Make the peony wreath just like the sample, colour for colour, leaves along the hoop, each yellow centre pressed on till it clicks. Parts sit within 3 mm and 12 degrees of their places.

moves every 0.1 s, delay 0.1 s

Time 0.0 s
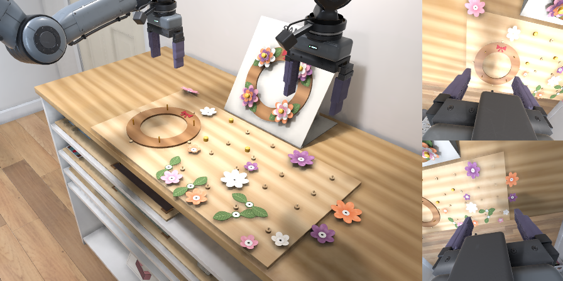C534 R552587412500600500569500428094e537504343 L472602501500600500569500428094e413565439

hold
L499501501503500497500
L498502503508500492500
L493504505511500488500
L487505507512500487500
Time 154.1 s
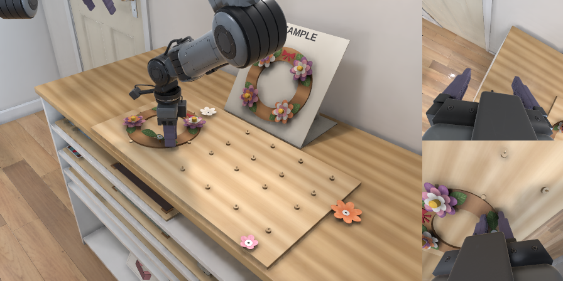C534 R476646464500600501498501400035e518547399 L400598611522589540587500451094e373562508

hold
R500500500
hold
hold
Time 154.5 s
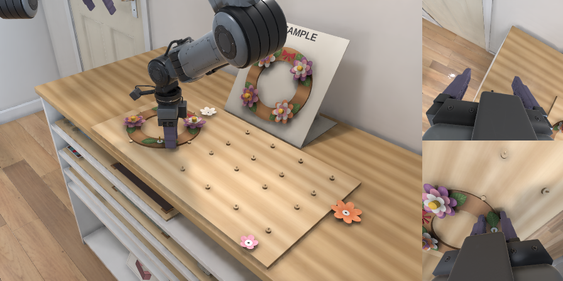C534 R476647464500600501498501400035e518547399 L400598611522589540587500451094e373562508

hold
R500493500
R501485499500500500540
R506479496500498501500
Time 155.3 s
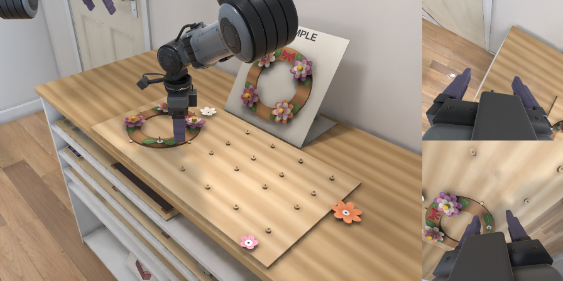C534 R487635456500600502508502400073e524537389 L400598611522589539587500451094e373562508

R546499472500492501500e533462490
R545500472501492501500
R545500472501492501500
R545500473500492501500
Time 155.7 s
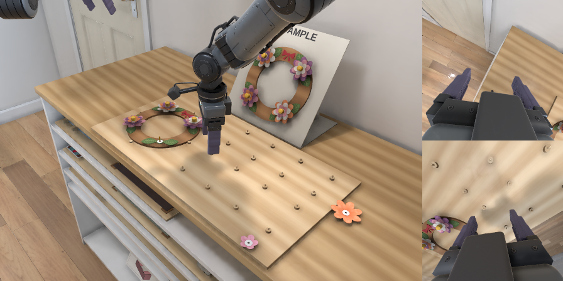C534 R508635444498600503520503402075e537520385 L400598611522589539587500451094e373562508

R546500472500492500500
R546500472501492500500
R546500472501491500500
R545500472501491500500
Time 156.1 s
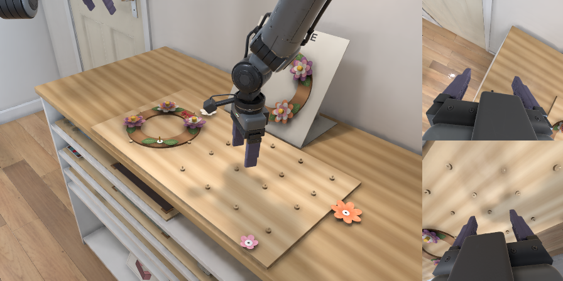C534 R528635432497600503533504406075e546505385 L400598611522589539587500451094e373562508

R545500472501492501500
R545500472500492501500
R545500472500492500500
R545500472501492500500
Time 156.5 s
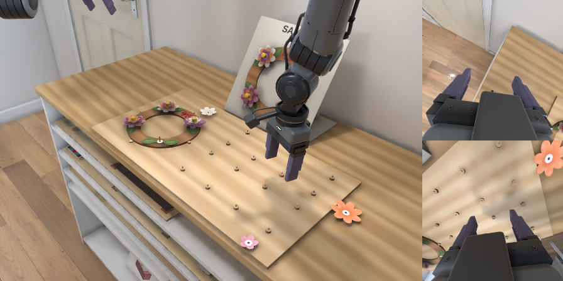C534 R548635419496600504544505411075e550495388 L400598611522589539587500451094e373562508

R545500472501492500500
R546500473501492500500
R544501473501492500500
R539504476501492500500
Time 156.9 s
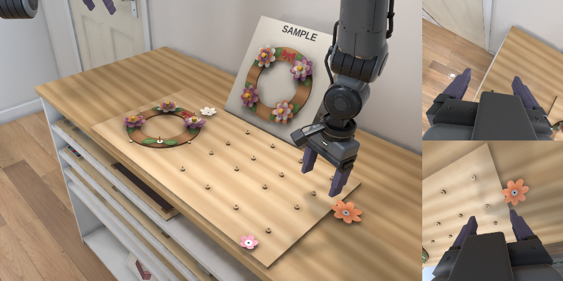C534 R568635407495600505555507417075e550495388 L400598611522589539587500451094e373562508

R533508480500492500500
R522512486500493500500
R512514492501494500500
R505512497500496500500
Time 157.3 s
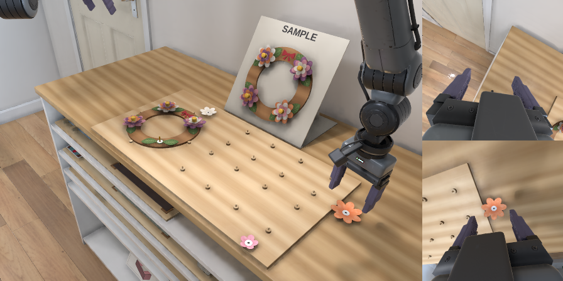C534 R579640400494600506564508424075e547504388 L400598611522589539587500451094e373562508

R501507500500498500500
R500503500
hold
hold
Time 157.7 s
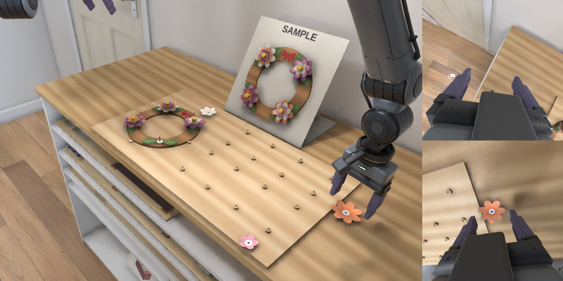C534 R579642400494600506566508425075e547507388 L400598611522589540587500451094e373562508

R500500501
hold
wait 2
R499507501500499500500
R499514502
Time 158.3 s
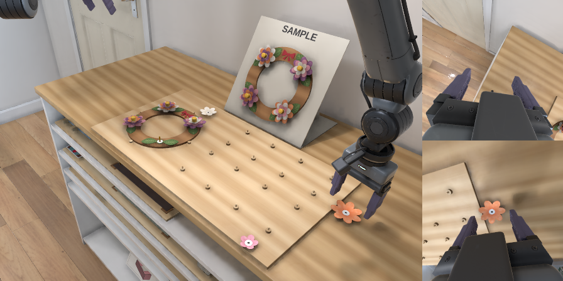C534 R579643400494600506566508425075e546508388 L400598611522589539587500451094e373562508

R498515501
R499512500
R500508500
R499505501
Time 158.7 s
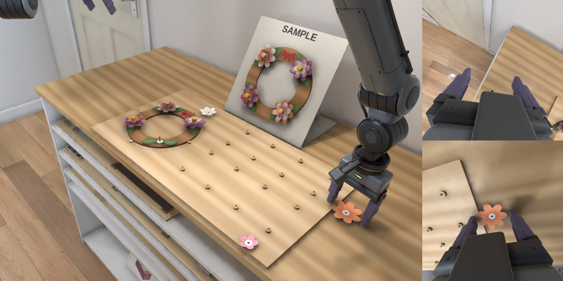C534 R579649401493600506566509426075e544514390 L400598611522589540587500451094e373562507

R500502500
hold
hold
R500500500500500500489
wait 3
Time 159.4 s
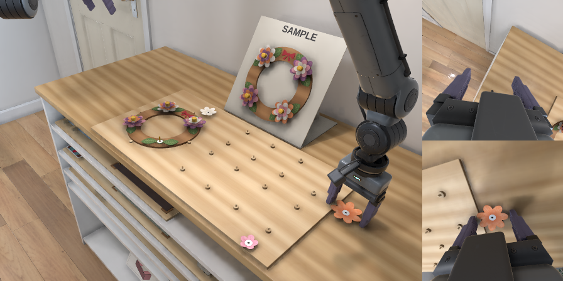C534 R579649401494600506566508426075e544515390 L400598611522589540587500451094e373562508

hold
hold
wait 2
R500493500
R499485500
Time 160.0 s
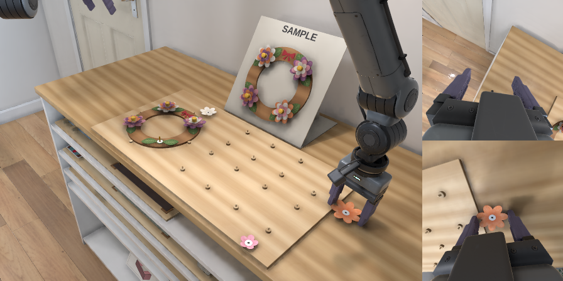C534 R579649401494600506566508425066e544513390 L400598611522589540587500451094e373562508

R498476502
R491471506
R478473514499500499500
R464480520
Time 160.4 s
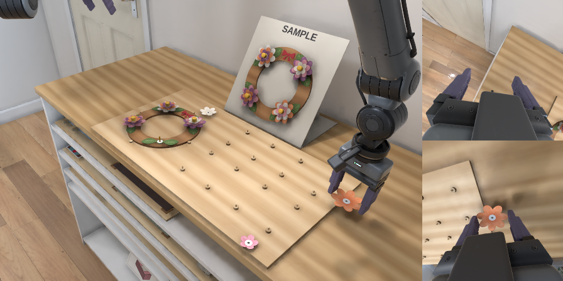C534 R576638403494600505566507425066e549498388 L400598611522589539587500451094e373562508

R456490524
R455496525500499500500
R455499525
R456500525
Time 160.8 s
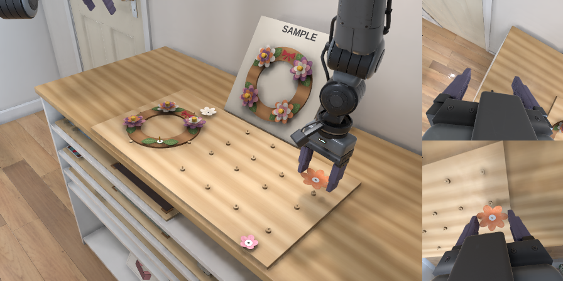C534 R557634413495600504567506426066e551492389 L400598611522589540587500451094e373562508

R456501526500500500500
R455500526499500499500
R455500525
R456500525
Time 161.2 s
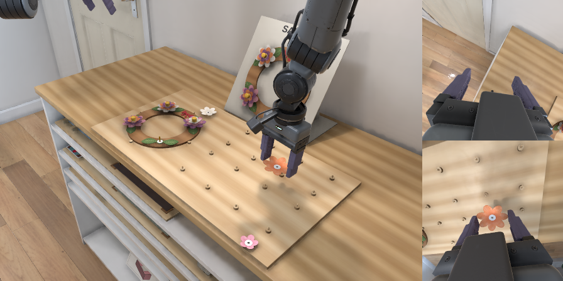C534 R537633425496600503567505426066e548498387 L400598611522589540587500451094e373562508

R456500525
R456500526500499500500e488528498
R456501525499499499500e486531500
R456500526e482534500
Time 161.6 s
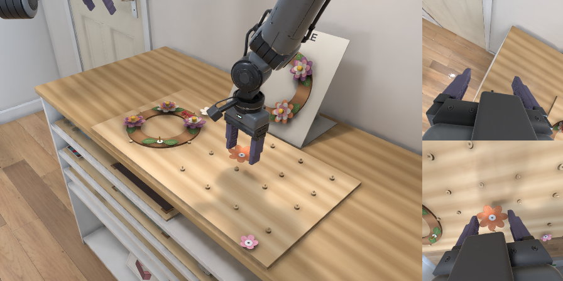C534 R517634436497600503568504426066e543511385 L400598611522589539587500451094e373562508

R455500525
R456500525
R456500526499500499500
R455500525
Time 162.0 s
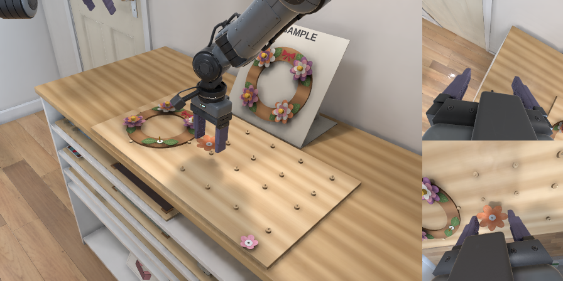C534 R497634448498600502568503426066e532527387 L400598611522589540587500451094e373562507

R455500525
R457501525500500499500
R461503523
R466504520499499500500e478525518
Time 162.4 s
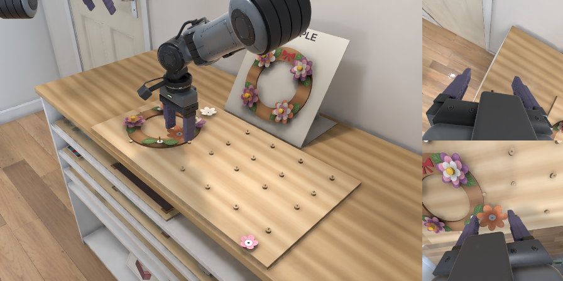C534 R478634459499600501568502426066e519542392 L400598611522589540587500451094e373562507

R475507514499499499500e486519518
R484510510e493512514
R492510503e498505509
R498507501e501501505
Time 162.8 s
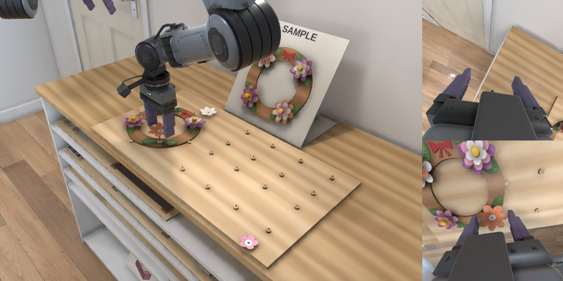C534 R468637464500600500568500427066e515548398 L400598611522589539587500451094e373562508

R501504500e501500502
Re500500501
hold
R500500500
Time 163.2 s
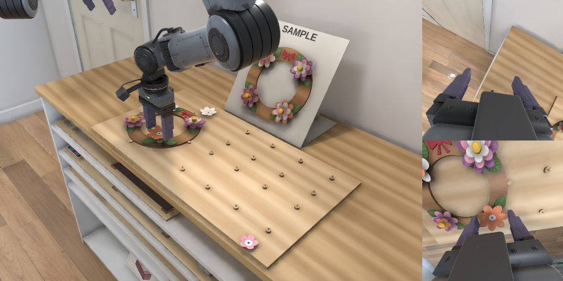C534 R468639465500600500568500427066e516548399 L400598611522589539587500451094e373562508

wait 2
R500501500
R500502500
R501504500
R501505500
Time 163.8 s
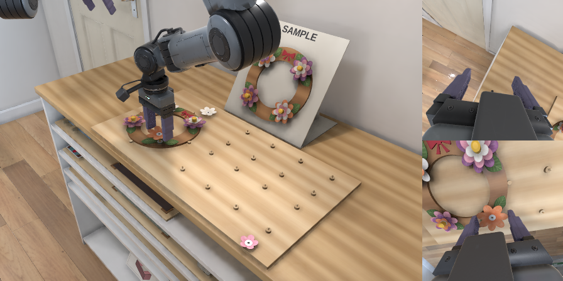C534 R468640465500600500568500427066e516548399 L400598611522589540587500451094e373562508

R500505500
R500506500
R500506501
R500505500
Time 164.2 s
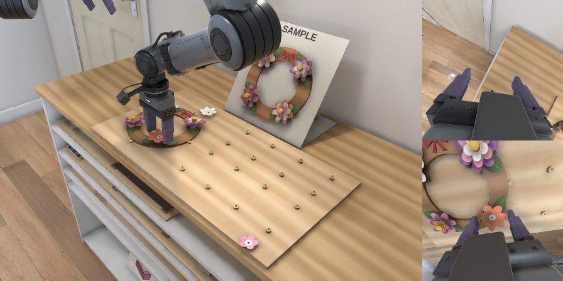C534 R468642465500600500568500427066e516549400 L400598611522589540587500451094e373562508

R500505500
R500505500499500500507
hold
R500500500500500500500
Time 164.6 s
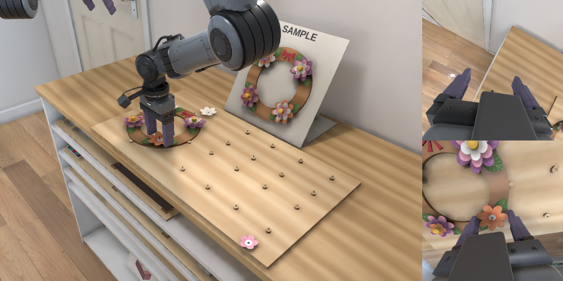C534 R468644465500600500568500427066e515549401 L400598611522589540587500451094e373562508

hold
hold
hold
hold
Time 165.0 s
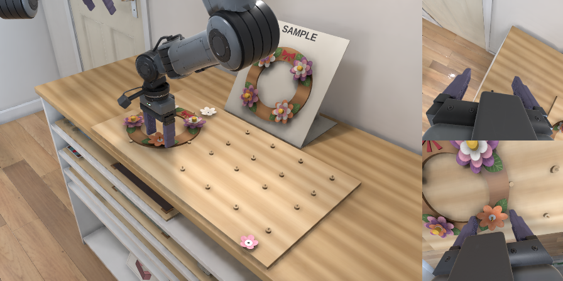C534 R468644465500600500568500427073e516549401 L400598611522589540587500451094e373562508

hold
R500493500
R501485501500500500489
R506482509500503500500
R513482519500505500500e481507495
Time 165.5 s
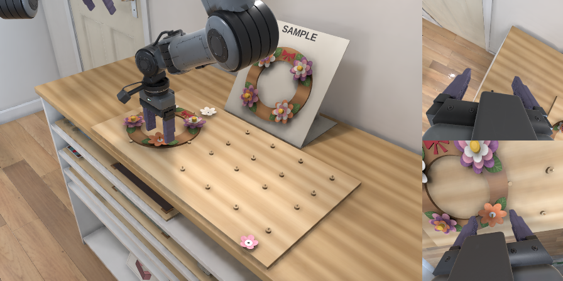C534 R469639466500600500567500426073e514549398 L400598611522589539587500451094e373562508

R519487526500507500500
R524494530500509500500
R525498531499510500500
R524499532499510499500
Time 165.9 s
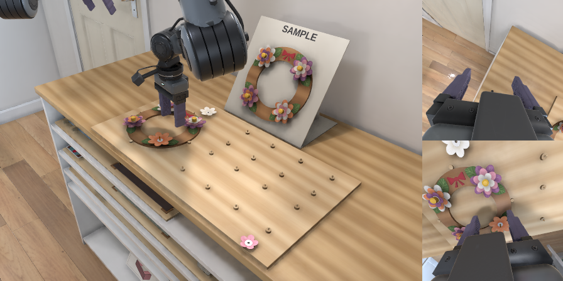C534 R479635479499600500557500418062e500555401 L400598611522589539587500451094e373562508

R524500532500510499500
R525500532500510500500e486511528
R524500532500510500500e489510531
R524500533500510499500
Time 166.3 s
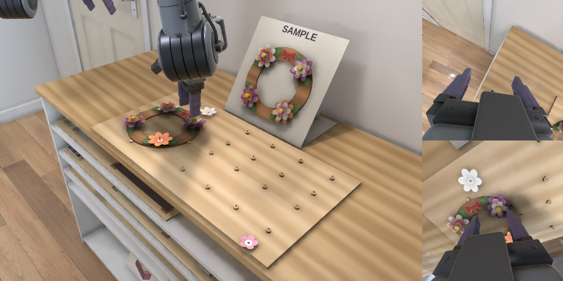C534 R490635493499600500543500410062e492561413 L400598611522589540587500451094e373562507

R524503531500510499500
R523505530500510500500
R518507523500508500500
R511509515500507499500
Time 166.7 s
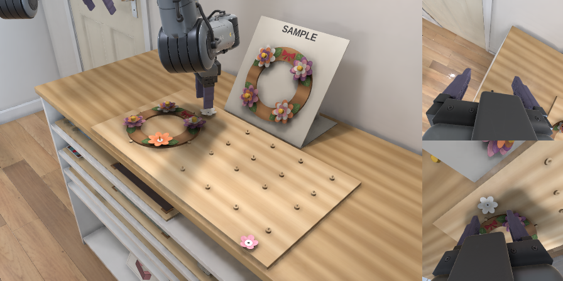C534 R499637506499600500530500405062e492562425 L400598611522589540587500451094e373562507

R506509506500505499500
R502506502501503500500
R500503500
hold
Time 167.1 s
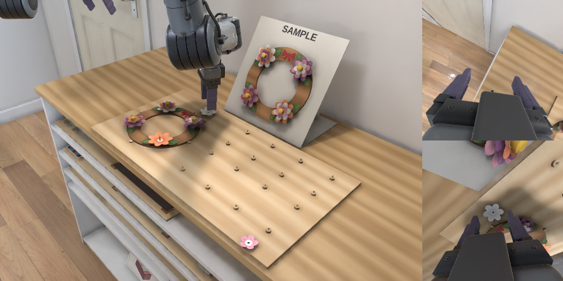C534 R501640507500600500525500403062e495562427 L400598611522589540587500451094e373562508

R499501500500500500500
hold
hold
hold
R500506499
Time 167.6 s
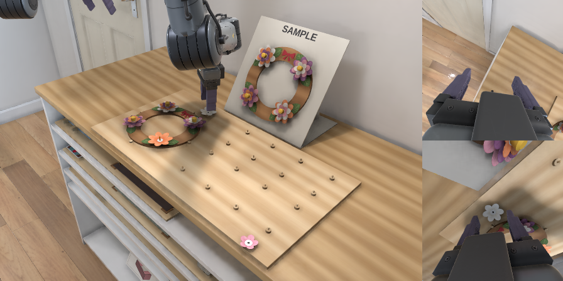C534 R501641507500600500525500403062e495562426 L400598611522589540587500451094e373562508

R500513499
R500514499
R500511500
R499508500
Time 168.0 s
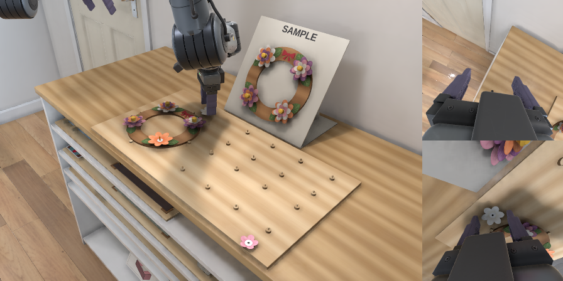C534 R501645507500600500525500403062e499561427 L400598611522589540587500451094e373562508

R500505500
R500502500
hold
hold
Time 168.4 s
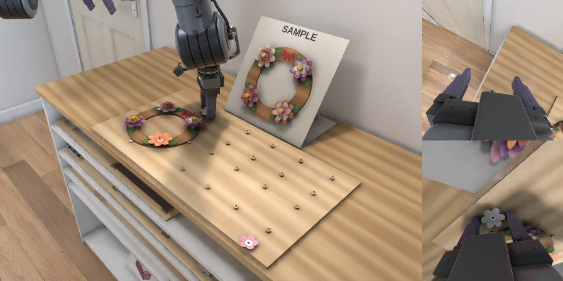C534 R500647507500600500525500403062e499561427 L400598611522589540587500451094e373562508

R500500500500500500488
hold
hold
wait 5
R500493500
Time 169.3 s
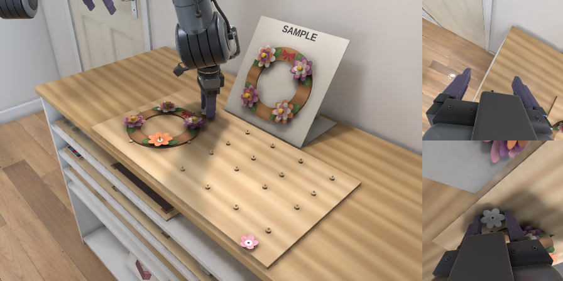C534 R500647507500600500525500403053e499561427 L400598611522589540587500451094e373562508

R499485499e495501497
R495477495
R491473488500501500500
R483478479
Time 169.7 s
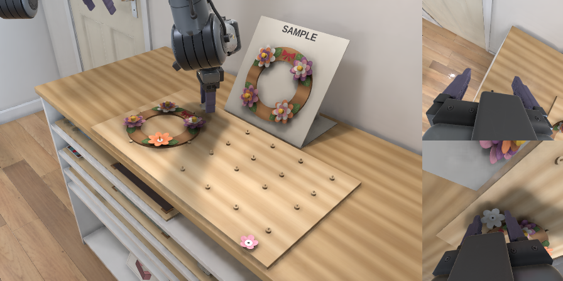C534 R499639506500600500525500403053e493562423 L400598611522589540587500451094e373562508

R478486471499502500500
R475493466
R474498466500502500500
R474500466e513489465
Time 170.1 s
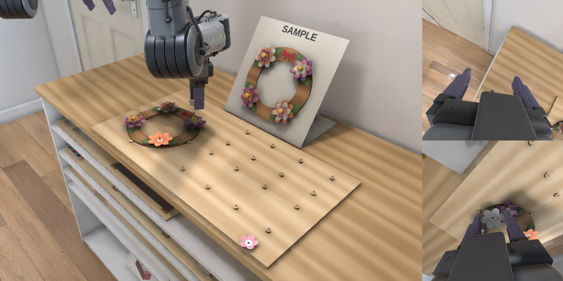C534 R489634493500600500522500402053e487560409 L400598611522589539587500451094e373562508

R474500466500501500500e519487468
R474500466500502500500e522485470
R473501466500502501500e526484475
R474503468500502501500
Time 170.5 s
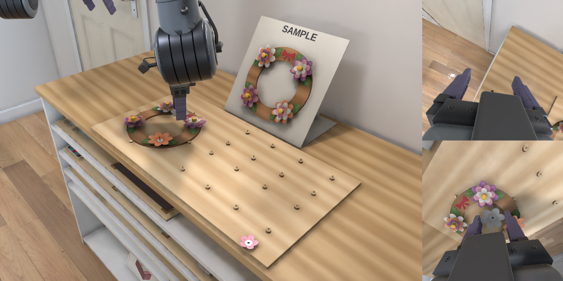C534 R477634478500600500519500402053e497554396 L400598611522589539587500451094e373562508

R477505471
R482508477500501500500
R489510484500502500500
R495509492
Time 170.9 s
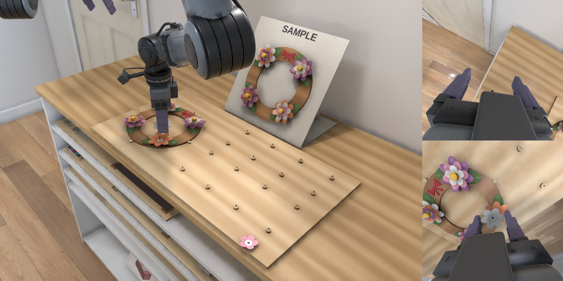C534 R468637466500600500517500401053e509549394 L400598611522589539587500451094e373562508

R498507497
R499504500
R500502501
hold
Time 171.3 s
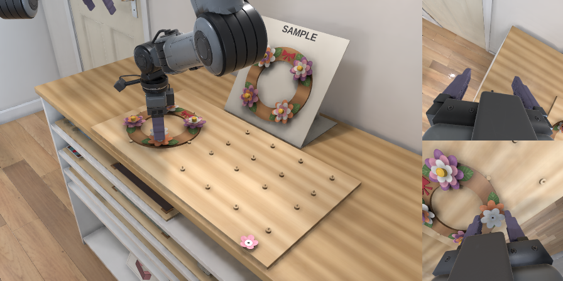C534 R467639465500600500516500401053e510549395 L400598611522589540587500451094e373562508

hold
hold
hold
R500502500
R500504499
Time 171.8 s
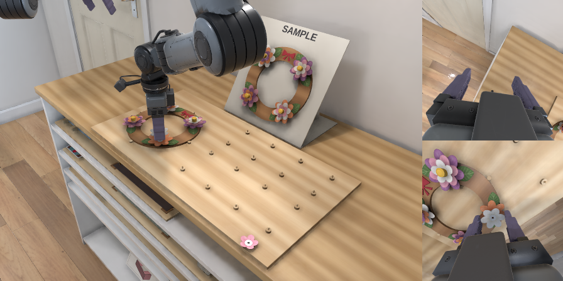C534 R468640465500600500516500401053e510549395 L400598611522589540587500451094e373562508

R500505500
R500505500
R499505500
R500505500
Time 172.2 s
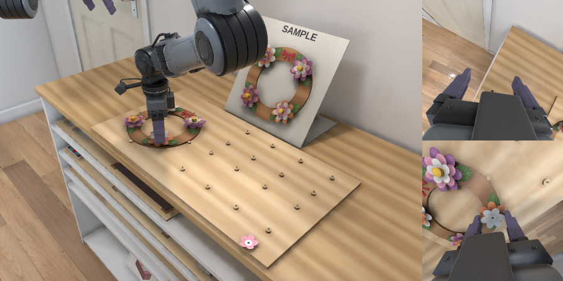C534 R467642465500600500516500401053e511549396 L400598611522589540587500451094e373562508

R500505500
R500504500500501500507
hold
R500501500500500500500
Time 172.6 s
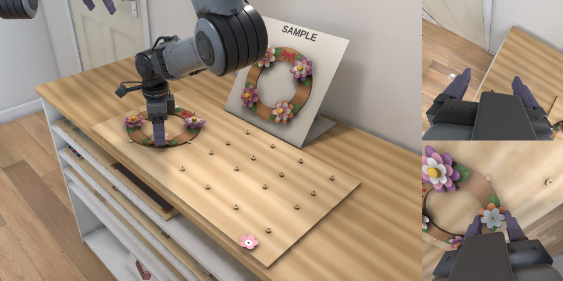C534 R468644465500600500515500401053e511549396 L400598611522589540587500451094e373562508

hold
hold
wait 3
R500492500
R501485498500500500484
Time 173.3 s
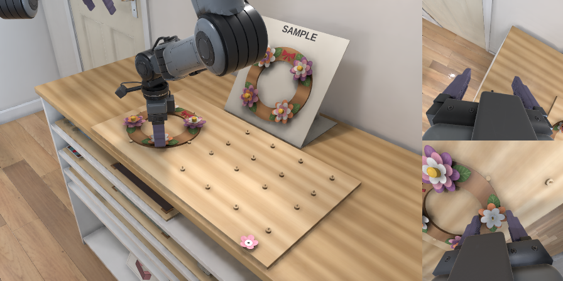C534 R468643465500600500516500401060e510549396 L400598611522589540587500451094e373562508

R506483489e507490488
R513484480
R520489470
R523494462
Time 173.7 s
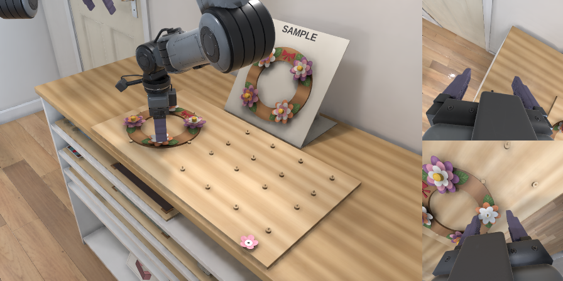C534 R471636458500600500516500401053e516542388 L400598611522589539587500451094e373562508

R526497460
R526499461e531464488
R525501460500499500500
R525501460
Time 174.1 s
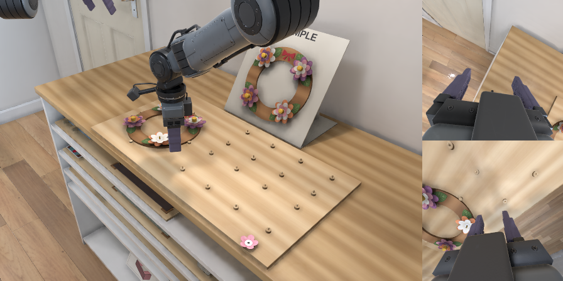C534 R483635441500600500516500401044e529526382 L400598611522589539587500451094e373562508

R525500460
R525500461
R525500461
R525500460
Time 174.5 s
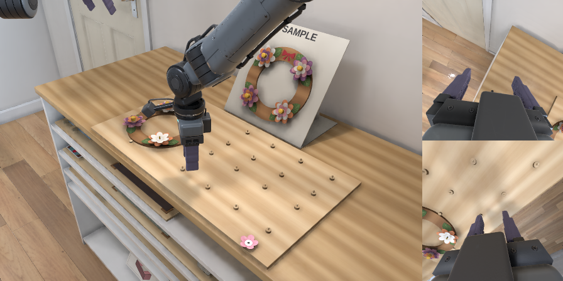C534 R494635423500600500516500401044e538511380 L400598611522589539587500451094e373562508

R526500460
R525500460
R525500460
R525500460500499500500
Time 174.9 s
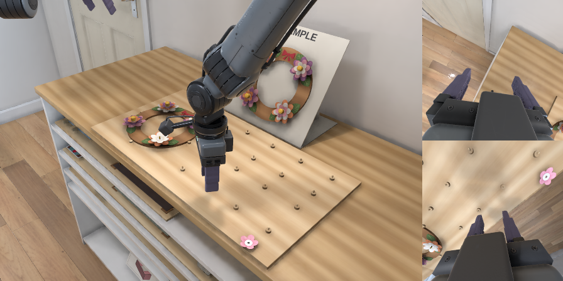C534 R505635405500600500516500401044e543500381 L400598611522589539587500451094e373562508

R526500460
R525501460
R523503463
R520505468
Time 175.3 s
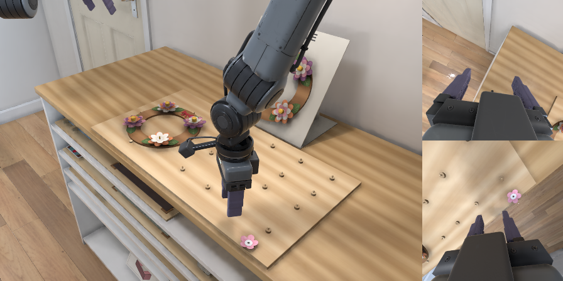C534 R516636387500600500517500402044e546495382 L400598611522589539587500451094e373562508

R515508476
R510510484
R504509493
R501506498
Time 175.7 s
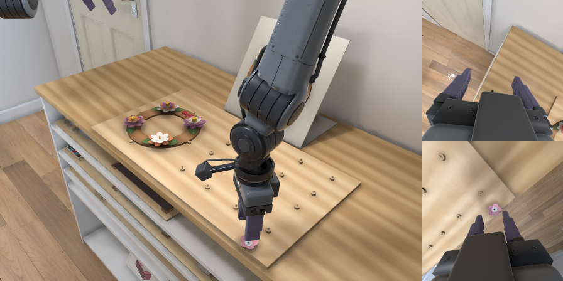C534 R522639378500600500517500401044e544497380 L400598611522589539587500451094e373562508

R500504500
hold
hold
hold
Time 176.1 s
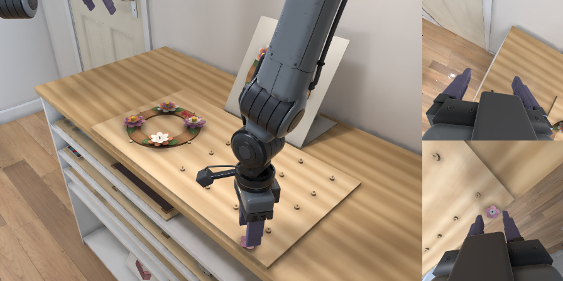C534 R522641377500600500517500402044e544498380 L400598611522589540587500451094e373562507

hold
R500507500
R501513500500499500500
R500513500
R500511499
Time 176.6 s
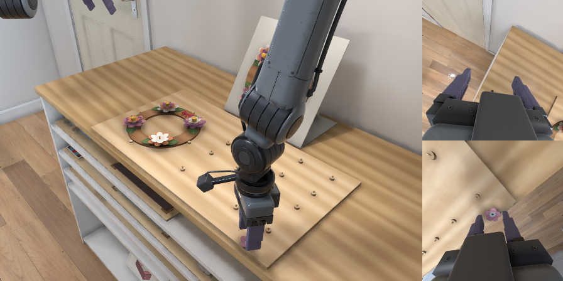C534 R522645377500600500518500402044e541501378 L400598611522589540587500451094e373562508

R500508500
R500505500
R500503500
hold
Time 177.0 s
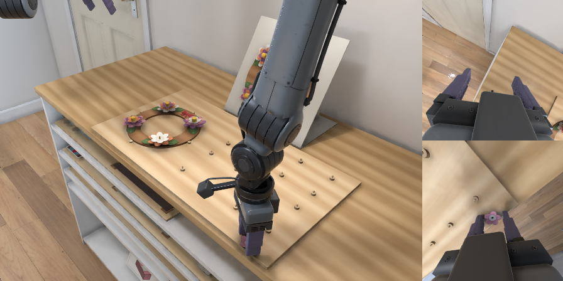C534 R522648377500600500518500402044e540504378 L400598611522589540587500451094e373562508

hold
R500499500500500500489
hold
R500500500
hold
